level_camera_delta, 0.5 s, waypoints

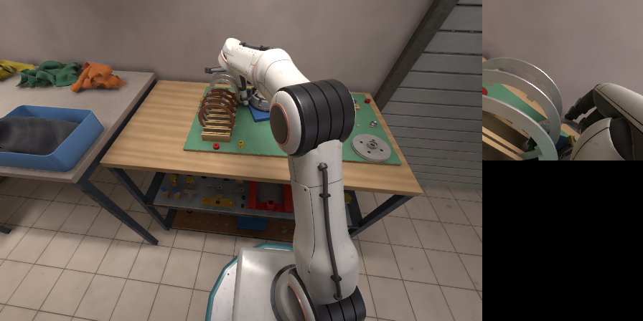R 36 487 797, 20 96 18, 19 -22 96, 90, tips 21 -10 177, 21 141 178, 9 61 93, -14 58 83, -30 58 75. Base. Head 5 52. Camera 1313, 0 78 62, 100 0 0

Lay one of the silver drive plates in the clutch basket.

R501495501500500500485t500516503i500484503m500502497r499502497l500501497 B500499500
